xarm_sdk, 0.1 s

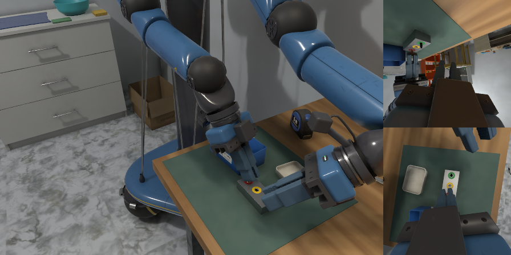R 513 391 46, 20 49 -85, 92 -38 0, 5. L 605 446 93, 19 -76 -62, 97 4 25, 16. Camera 960 455 477, -75 -32 -57, -37 93 -4
right.set_servo_cartesian([513.1, 391.0, 46.2, 179.9, -32.3, 67.6])
right.set_gripper_position(44)
left.set_servo_cartesian([605.5, 445.6, 92.7, 157.9, 47.8, 75.8])
left.set_gripper_position(143)

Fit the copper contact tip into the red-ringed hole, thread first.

right.set_servo_cartesian([513.4, 391.1, 40.9, 180.0, -32.2, 67.6])
right.set_gripper_position(0)
left.set_servo_cartesian([605.4, 445.6, 92.5, 157.9, 47.8, 75.8])
